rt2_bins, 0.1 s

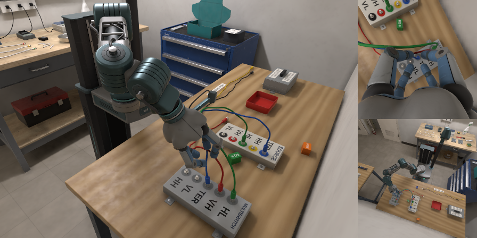R 605 -214 156, 33 39 -86, 34 -90 -28, 32, tips 0 -26 158, 25 0 158, 0 26 158, -26 0 158. Base. Camera 815 -607 583, -49 65 -58, 79 62 2

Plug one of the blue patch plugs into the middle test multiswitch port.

0 121 145 140 116 127 151 203 128 128 128 128 128 128 128 128 128 128 128 128 128 128 128
